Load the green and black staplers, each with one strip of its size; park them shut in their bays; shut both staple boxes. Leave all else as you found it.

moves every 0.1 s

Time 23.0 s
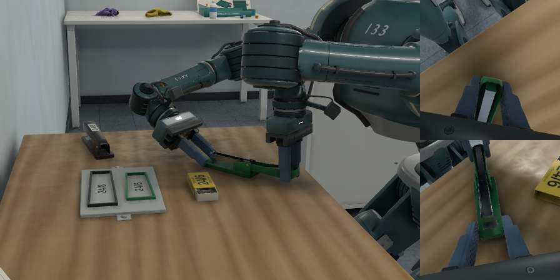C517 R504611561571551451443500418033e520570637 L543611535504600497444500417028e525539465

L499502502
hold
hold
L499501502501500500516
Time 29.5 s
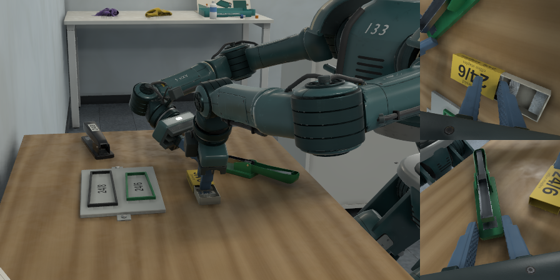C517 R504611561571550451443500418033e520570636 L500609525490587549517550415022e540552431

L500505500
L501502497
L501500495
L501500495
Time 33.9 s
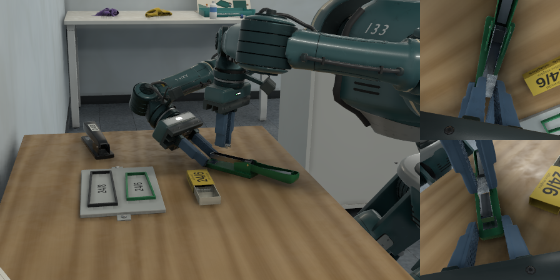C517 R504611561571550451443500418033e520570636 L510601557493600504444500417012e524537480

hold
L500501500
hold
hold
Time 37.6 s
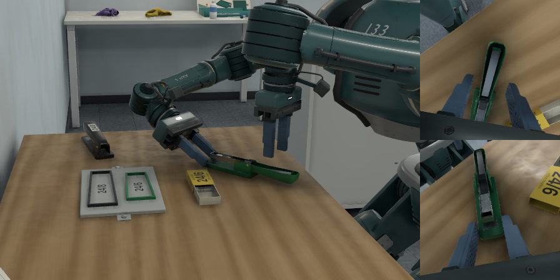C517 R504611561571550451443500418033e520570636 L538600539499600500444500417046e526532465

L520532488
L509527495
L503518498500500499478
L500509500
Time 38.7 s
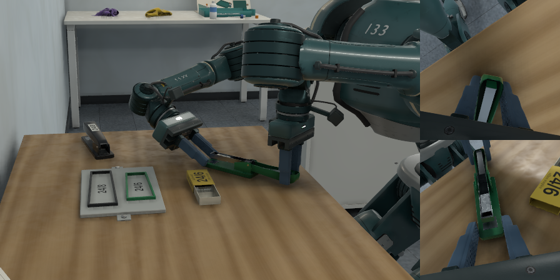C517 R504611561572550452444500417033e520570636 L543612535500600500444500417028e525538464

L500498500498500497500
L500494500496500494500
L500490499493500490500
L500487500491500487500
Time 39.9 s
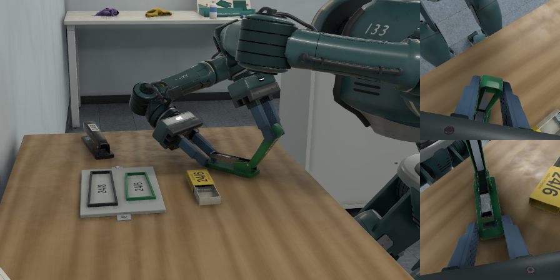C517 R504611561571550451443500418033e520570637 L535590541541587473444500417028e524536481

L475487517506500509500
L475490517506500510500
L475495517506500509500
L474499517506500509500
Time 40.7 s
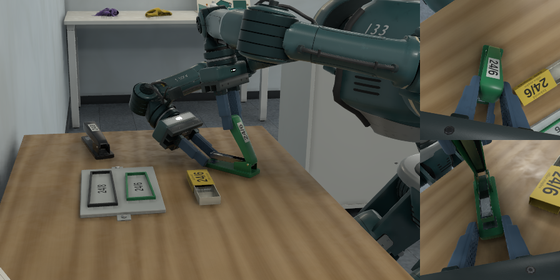C517 R504611561571550451443500418033e520570637 L514591555518598488444500417028e525533489

L479519514506500509500e500504504
L481522512506499509500
L485523510506499509500
L488522508506500508500
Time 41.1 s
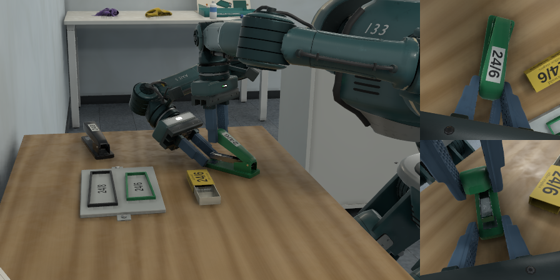C517 R504611561571551451443500418033e520570636 L507600559507600496444500417028e525536490

L492519505505500507500
L496514503503499505500
L498509501502499503500
L499507501
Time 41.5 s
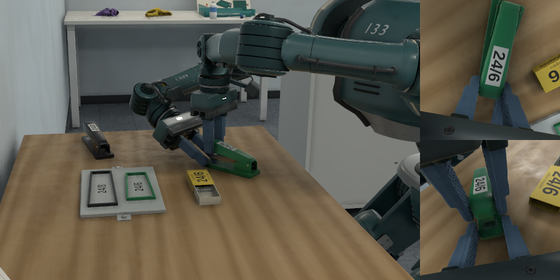C517 R504611561571551451443500418033e520570637 L505605561501600500444500417028e524539489

L499505501501500501500
L500503501
L500501500
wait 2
R500499500500500500519 L500501500500500500518
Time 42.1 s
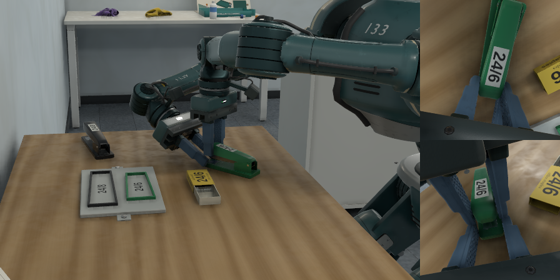C517 R504611561571550451443500418033e521570637 L505606561500600500444500417028e524540489

hold
hold
hold
hold
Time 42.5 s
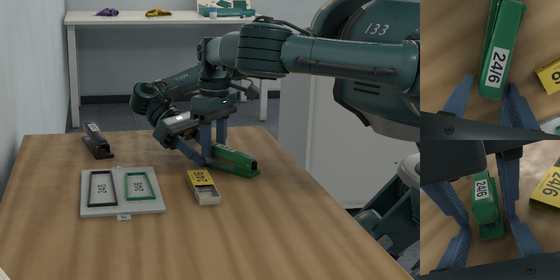C517 R504611561571550451443500418052e520570637 L505607561500600500444500417046e524540489

hold
R495498503 L500493500
R486493509 L500482500
R481482513 L500480500500499500500
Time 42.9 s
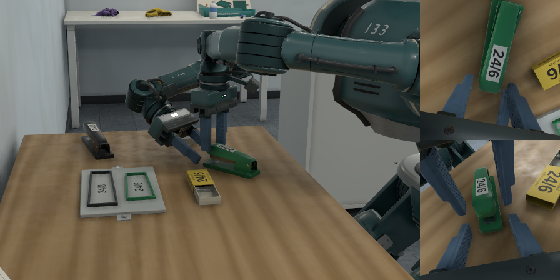C517 R500609564571550451443500418052e520569636 L505602561500600500444500417046e524538488

R482469513 L500489500
R486464511503502499512 L500492498500493496478
R493468508510506497500e498479506 L499485495501481490500
R497479509519512494500 L498480492501471484500
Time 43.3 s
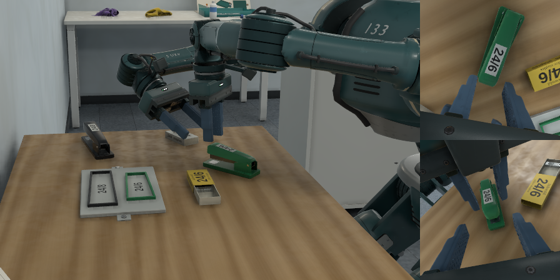C517 R496595568569553452438509422064e519562637 L505596559510600502461506408032e524536487

R498492512527518492500 L498482491500466481500
R496500516532521491500 L497488491500469482500
R496502515531521491500 L497493492500476487500
R497502512525518493500 L497496493499483490500
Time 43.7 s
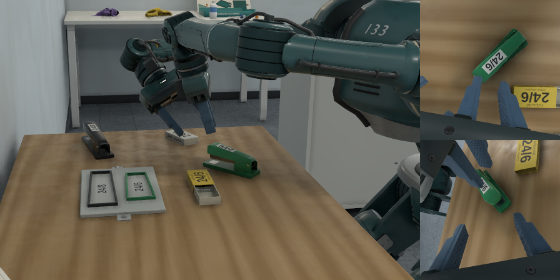C517 R494595574563565458423545455064e520556641 L504591556530595510502510401024e524538484

R498501508516513496500 L497497494499486491500
R499501507513512497500 L496497493499483489500
R498501509517515496500 L495495490498476485500
R497502511521518496500 L494495489497474483500
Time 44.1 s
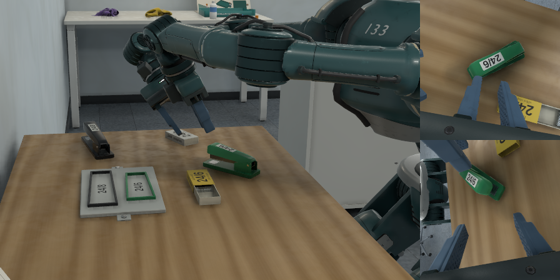C517 R493595578558572461419557485064e521553643 L502589552543588519533504406024e524541482

R497502512521520496500 L495496491498480486500
R498501510518518497500 L497497494498485490500
R498501508513514498500 L497497495498486490500
R498501507512514498500 L495496493497483487500
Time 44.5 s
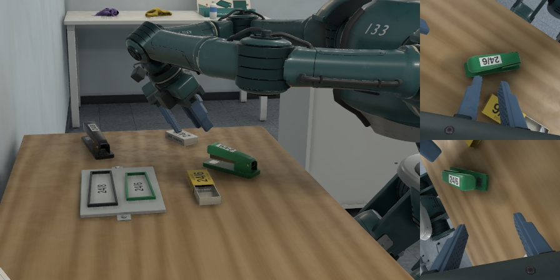C517 R492596581552578466422560518064e523551645 L500588550552581528554494416024e523544480

R497501510517519497500e503498503 L494494490496477482500e500505492
R497501511519523498500e505490506 L494493489496477482500
R497501511518523498500 L495496492497482486500
R497501510514519499500 L496497495498487488500
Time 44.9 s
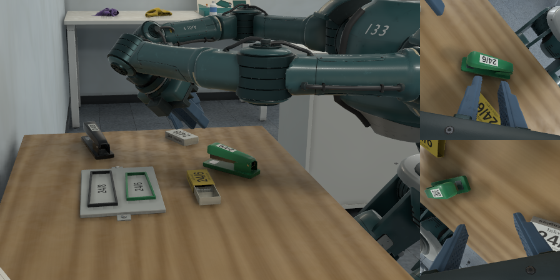C517 R491596586545585471436553556064e525548648 L497586546559569541573475436024e523547476

R498501508511514499500 L495496495497487488500
R498501508511516500500 L494495492497484485500
R497501511515523500500 L493493490496480480500
R496501512516526500500 L492494490496480480500
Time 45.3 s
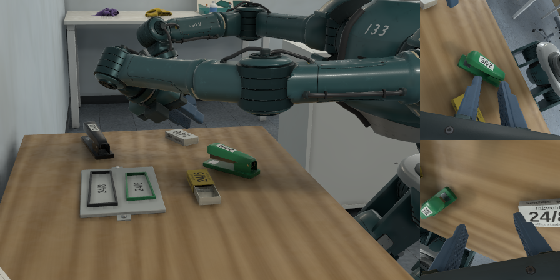C517 R490597590537590476456539581064e528546650 L495583542563556554577453457024e524550473

R497501510514524500500 L494495493497486484500
R498500508511519501500 L495496494498489487500
R498500507508515501500 L495495494497488486500
R497501508509518501500 L493494492497485482500
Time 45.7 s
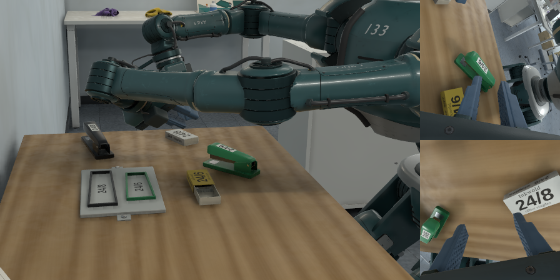C517 R489597594530594481480525595064e530545651 L492581539563544564572435474024e524553470

R496501512512527502500 L491493490497482477500
R496500512513529503500 L491494490497484478500
R497500510510524503500 L494496493498489484500
R498501508507519502500 L495496495499491486500e503502491
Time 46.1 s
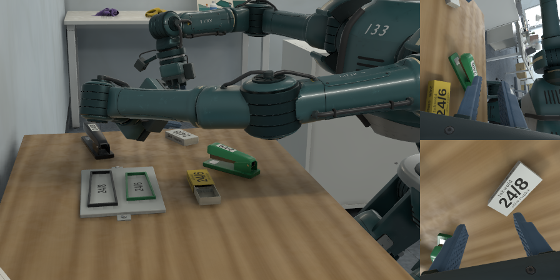C517 R487597598520597487516510598064e533544654 L489579536559529575554417489024e525556465

R498501508506517502500 L493494493499489483500
R497500509507521503500 L489492489498485476500
R496500513509531505500 L487491486499482468500
R495501515510537507500 L487491486500483468500
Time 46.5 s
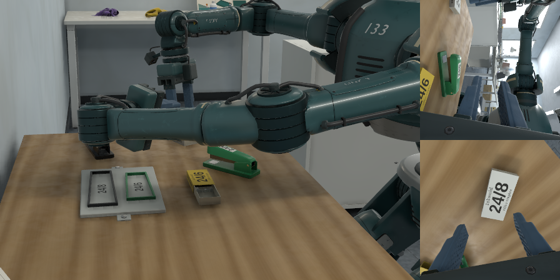C517 R486597603510599493552501586064e536544656 L484575531548509587520402499024e527560458

R496501516510538508500 L489493489500487475500
R496505513507530506500 L493496494500492484500
R498513508504518504500e505499502 L496498497
R499515503502508502500
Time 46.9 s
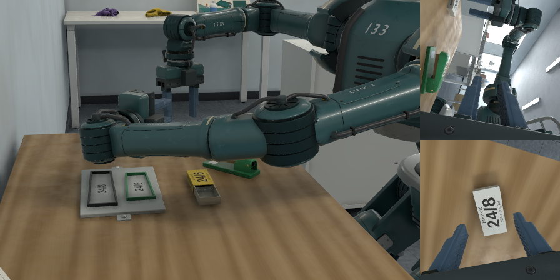C517 R485601607500600500579500561064e540544658 L481574528540500592500400500024e530563453

R500508501
hold
hold
hold
R501510500
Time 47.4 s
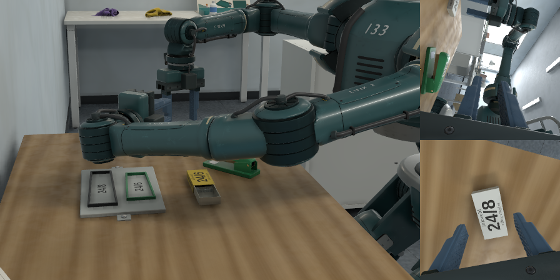C517 R485602608500600500580500561064e540544658 L481574528540500591500400500024e530563453

R502521499500501500500
R502525500
R501522499500500500472
R500514500500500500500
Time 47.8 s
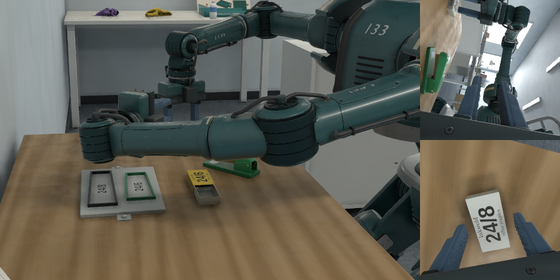C517 R485611607500600500580500560060e540546658 L481574528540500591500400500024e530563453

hold
R500501500
hold
hold
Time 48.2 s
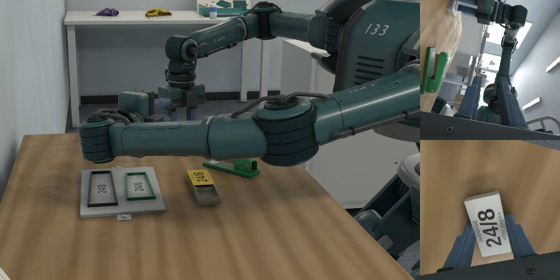C517 R485613607500600500580500560040e539546658 L481574528540500591500400500024e530563453

R500491496500496500500 L502500504
R501481490500490500500 L504500509
R502476477500477500500 L505500511
R503478466500465500500 L505500509
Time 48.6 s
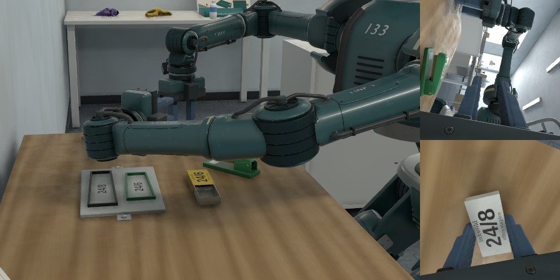C517 R486606603500600500569500572040e537545657 L483574531541500591500400500024e530563453

R503479459500459500500 L503500505
R503479458500458500500e475490481 L501500502
R503479457500457500500e474488478
R504480458500458500500e475488476
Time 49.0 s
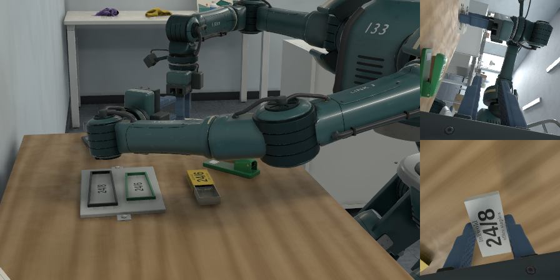C517 R487597585500600501514499599040e527541648 L483574533540500591500400500024e530563453

R504480459499458500500
R504478458499457500500
R504479459500458500500
R503479457500457500500
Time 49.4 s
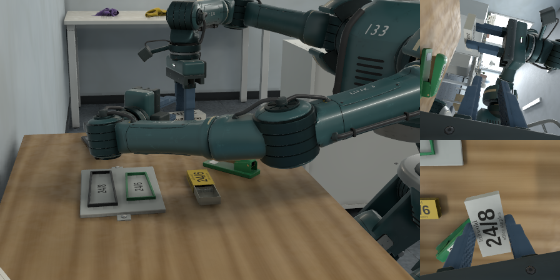C517 R489588567500600501453499588040e516537637 L483574533540500591500400500024e530563453

R503480459499458500500
R504480460499460500500
R503484468499468500500e487491472
R502489477500477500500e492491480
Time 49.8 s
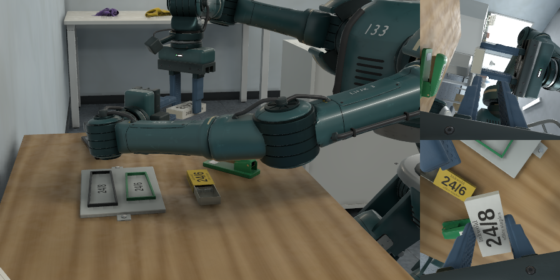C517 R490580551500600500414500550040e509533623 L483574533540500591500400500024e530563453

R501494488500487500500
hold
hold
hold
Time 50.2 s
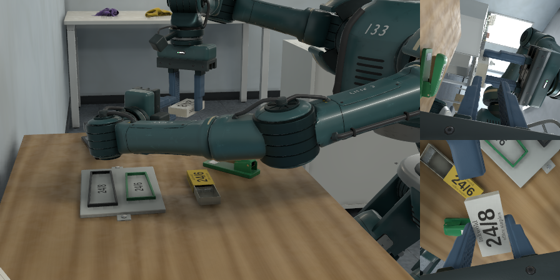C517 R490579548500600500408500540040e508532620 L483574533540500591500400500024e530563453

hold
hold
R500501501
hold
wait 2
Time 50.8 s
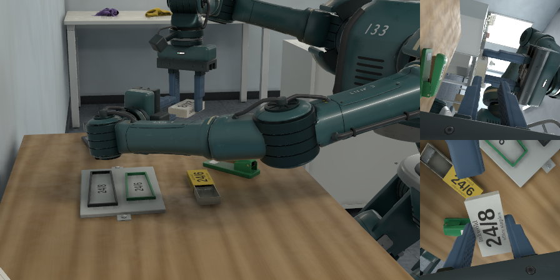C517 R490579548500600500408500540040e508532620 L483574533540500591500400500024e530563453

L503500507500499500500
L506500513500498500500
L508499515
L507499514
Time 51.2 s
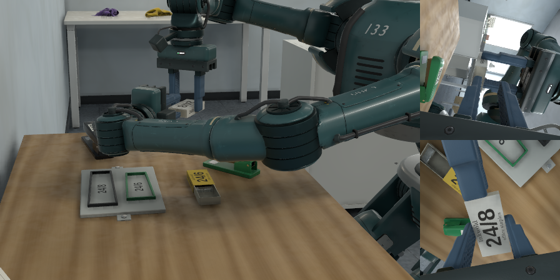C517 R490579548500600500408500540040e508532621 L486573538539500592500400500024e530564452

L506500514
L506500514
L506500514
L506500513
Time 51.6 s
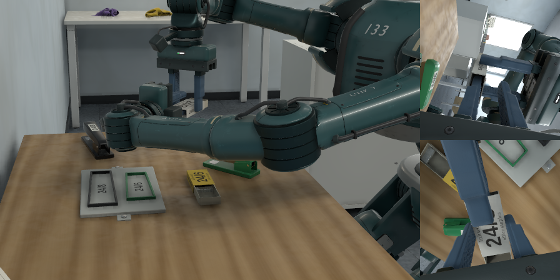C517 R490579548500600500408500540040e508532620 L488574544539500592500400500024e530564452

L503500508
L500500502
L496500491
L492500481e501494495
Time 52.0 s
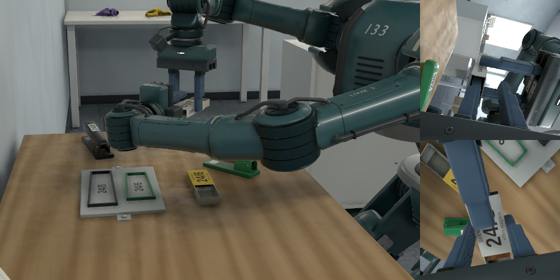C517 R490579548500600500408500540040e508532621 L488574542539500592500400500024e530564453

L490500476
L491500478
L495500487
hold
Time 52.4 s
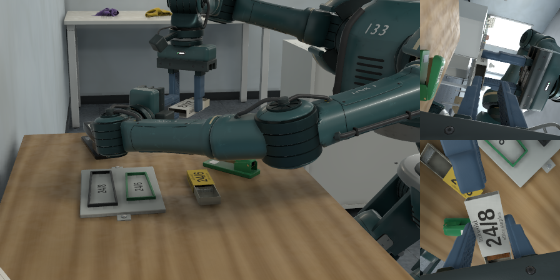C517 R490579548500600500408500540040e508532621 L485574535539500592500400500024e530563451

L500500500
hold
R499500501500501500500 L499500499
R498503509500508500500 L496500492
R497508519500517500500 L494500485
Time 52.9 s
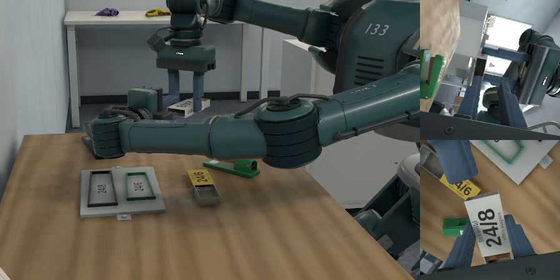C517 R490580551500600500412500548040e509532622 L484574533539500592500400500024e530563451

R495514530500528500500 L493500483499499500500
R493518538500536500500 L494500486
R493519543500540500500 L496500491500500500500
R493519544500540500500
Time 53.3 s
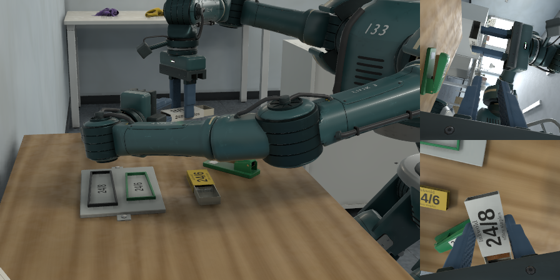C517 R487587567500600500448500585040e515536634 L482574528538500592500400500024e530562450

R493520544500541500500
R492520544500541501500
R492519544500541500500
R492520544500541500500e524506523
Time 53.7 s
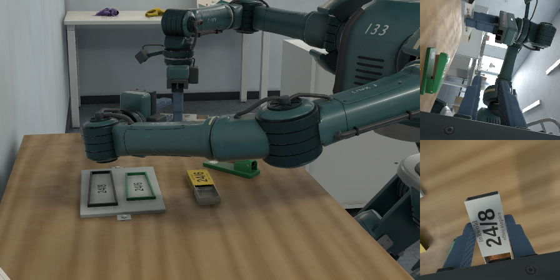C517 R484596586499600499505501600040e525541647 L482574528538500592500400500024e530562451

R493520543500540500500
R493521542500541500500
R494525535501538500500
R495527526501532500500
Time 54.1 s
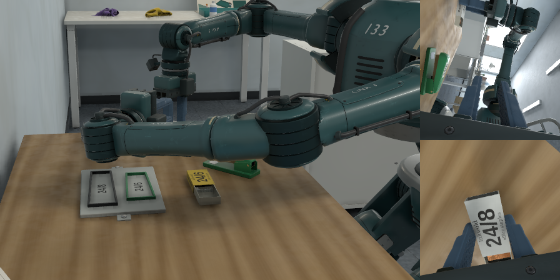C517 R481606602499600500559500581040e534544654 L482574528538500592500400500024e530562451

R497525515500520500500
R499520506500508501500
R500511502
R500504500500500500500
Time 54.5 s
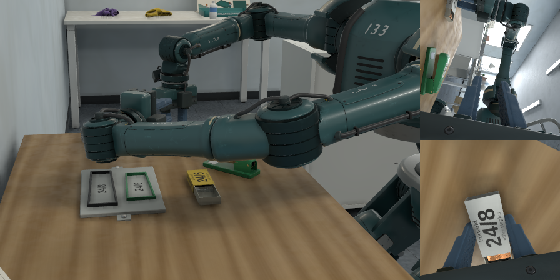C517 R481613605498600500568501573040e535546656 L482573528538500592500400500024e530562451

R500501500
hold
R500501500500500500513
hold
hold
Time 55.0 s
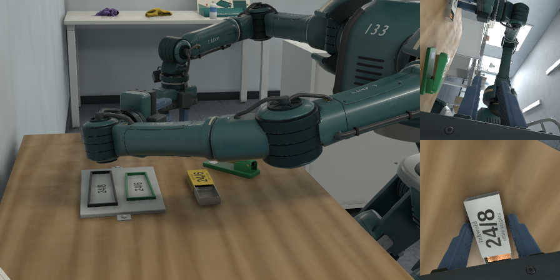C517 R481613605499600500569501573053e535547655 L482574528538500592500400500024e530562451

hold
R500497500
R500487500500499500500
R499476499500496500500
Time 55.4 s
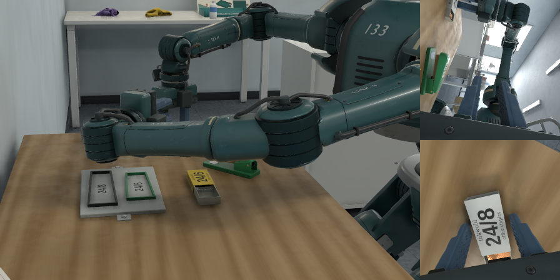C517 R481611605499600500568501573053e536546656 L482574528538500592500400500024e530562451

R493470498500483500500
R488469498500468500500e492489494
R484471497500459500500
R481476497500456500500
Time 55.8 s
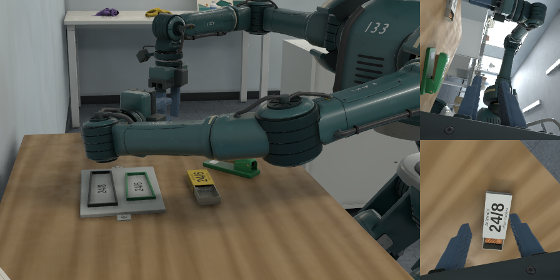C517 R476598604499600500535501594053e533542654 L482573528538500592500400500024e530562451

R478483497500455500500
R474488496500455500500
R471494495500455500500
R469499495500455501500e479497480
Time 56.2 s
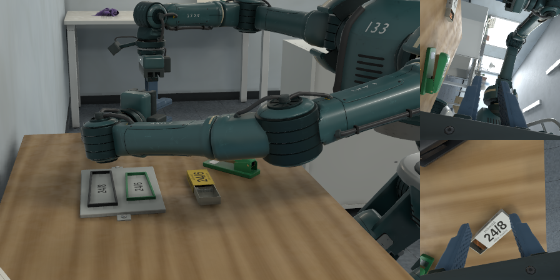C517 R466593602500600499470501596053e526541648 L482574528538500592500400500024e530562451

R468501495500455501500e480496479
R468500495500455501500
R467500495500455501500
R468501495500455501500
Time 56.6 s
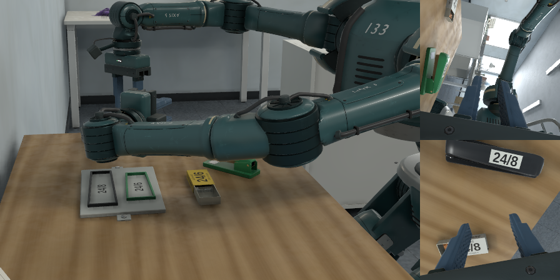C517 R452593600500600499419501558053e517540638 L482573528538500592500400500024e530562451

R467500495501455501500
R467500495501455501500
R468501496500456501500
R470502496500457501500
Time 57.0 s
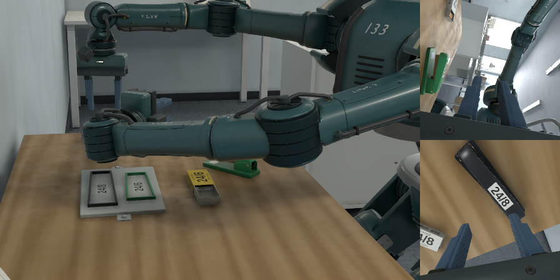C517 R438593598501600500400501496053e508541624 L482574528538500592500400500024e530562451

R476503496500465502500
R484504497500474502500
R492504500500486501500
R497502500
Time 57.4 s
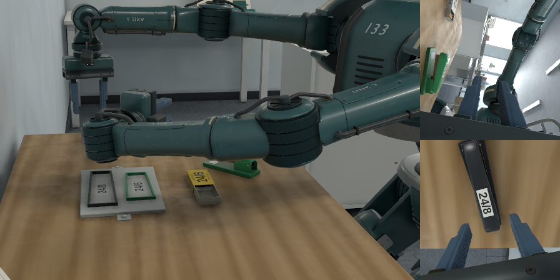C517 R431594597500600500409500459053e505542614 L482574528538500592500400500024e530562451

hold
hold
R499505505
R498512508
